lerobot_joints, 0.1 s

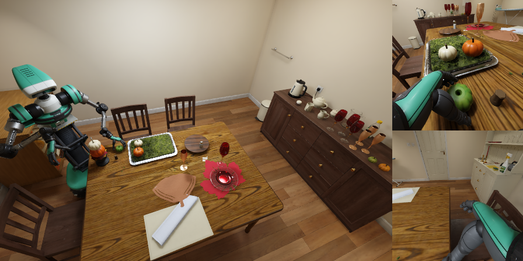R joints 61 48 -47 117 28 -98 115, 566 -210 335, 50 30 -82, 51 -86 0, 96, tips 15 -23 117, 21 117 118, 4 117 119, -13 118 115, -28 115 95. L joints 22 37 -42 99 -4 -63 113, 550 207 35, 42 -32 -85, -62 -78 -1, 92, tips 15 7 124, 21 -100 125, 4 -100 125, -12 -101 121, -28 -99 105. Torso joints 295. Base. Camera 1799 -390 1414, -38 63 -68, 83 55 5
{"right_j1.pos": 61.2, "right_j2.pos": 48.1, "right_j3.pos": -47.0, "right_j4.pos": 116.8, "right_j5.pos": 28.3, "right_j6.pos": -98.0, "right_j7.pos": 114.6, "right_grip.pos": 100, "right_thumb_x.pos": 14.7, "right_thumb_y.pos": -23.4, "right_thumb_z.pos": 117.1, "right_index_x.pos": 21.0, "right_index_y.pos": 117.0, "right_index_z.pos": 117.5, "right_middle_x.pos": 3.7, "right_middle_y.pos": 117.1, "right_middle_z.pos": 118.7, "right_ring_x.pos": -12.9, "right_ring_y.pos": 117.5, "right_ring_z.pos": 115.4, "right_little_x.pos": -28.2, "right_little_y.pos": 114.7, "right_little_z.pos": 94.5, "left_j1.pos": 21.7, "left_j2.pos": 37.5, "left_j3.pos": -42.0, "left_j4.pos": 98.8, "left_j5.pos": -3.6, "left_j6.pos": -62.9, "left_j7.pos": 112.5, "left_grip.pos": 96, "left_thumb_x.pos": 14.7, "left_thumb_y.pos": 6.6, "left_thumb_z.pos": 124.5, "left_index_x.pos": 20.6, "left_index_y.pos": -100.0, "left_index_z.pos": 125.1, "left_middle_x.pos": 3.9, "left_middle_y.pos": -100.5, "left_middle_z.pos": 125.4, "left_ring_x.pos": -12.5, "left_ring_y.pos": -100.9, "left_ring_z.pos": 121.3, "left_little_x.pos": -27.9, "left_little_y.pos": -98.8, "left_little_z.pos": 105.3, "t1.pos": 295.1, "forward.pos": 0.0, "left.pos": 0.0, "turn_left.pos": 0.0}

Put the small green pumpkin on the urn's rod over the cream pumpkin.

{"right_j1.pos": 61.2, "right_j2.pos": 48.1, "right_j3.pos": -47.1, "right_j4.pos": 116.8, "right_j5.pos": 28.3, "right_j6.pos": -98.0, "right_j7.pos": 114.5, "right_grip.pos": 100, "right_thumb_x.pos": 15.1, "right_thumb_y.pos": -23.4, "right_thumb_z.pos": 117.3, "right_index_x.pos": 20.9, "right_index_y.pos": 117.1, "right_index_z.pos": 117.4, "right_middle_x.pos": 3.7, "right_middle_y.pos": 117.1, "right_middle_z.pos": 118.6, "right_ring_x.pos": -12.9, "right_ring_y.pos": 117.6, "right_ring_z.pos": 115.3, "right_little_x.pos": -28.3, "right_little_y.pos": 114.9, "right_little_z.pos": 94.6, "left_j1.pos": 21.7, "left_j2.pos": 37.5, "left_j3.pos": -42.0, "left_j4.pos": 98.9, "left_j5.pos": -3.6, "left_j6.pos": -62.9, "left_j7.pos": 112.5, "left_grip.pos": 73, "left_thumb_x.pos": 14.8, "left_thumb_y.pos": -4.8, "left_thumb_z.pos": 124.5, "left_index_x.pos": 20.6, "left_index_y.pos": -86.9, "left_index_z.pos": 125.1, "left_middle_x.pos": 3.9, "left_middle_y.pos": -88.6, "left_middle_z.pos": 125.4, "left_ring_x.pos": -12.5, "left_ring_y.pos": -88.0, "left_ring_z.pos": 121.3, "left_little_x.pos": -27.9, "left_little_y.pos": -87.3, "left_little_z.pos": 109.0, "t1.pos": 295.1, "forward.pos": 0.0, "left.pos": 0.1, "turn_left.pos": 0.0}
